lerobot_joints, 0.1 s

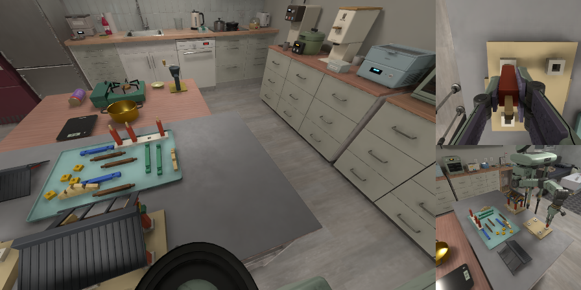R joints -102 105 91 53 77 98 -42, 404 634 919, 1 0 -100, 100 -1 1, 19. Torso joints 597. Base. Camera 234 -25 1330, 68 -21 -70, -30 -95 0
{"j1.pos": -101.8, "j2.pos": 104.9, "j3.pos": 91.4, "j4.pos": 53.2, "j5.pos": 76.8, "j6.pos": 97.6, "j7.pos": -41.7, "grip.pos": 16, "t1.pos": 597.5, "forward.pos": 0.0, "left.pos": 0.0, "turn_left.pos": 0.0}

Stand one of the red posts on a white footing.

{"j1.pos": -102.0, "j2.pos": 104.5, "j3.pos": 91.6, "j4.pos": 53.8, "j5.pos": 77.0, "j6.pos": 97.1, "j7.pos": -41.9, "grip.pos": 9, "t1.pos": 597.5, "forward.pos": 0.0, "left.pos": 0.2, "turn_left.pos": 0.0}
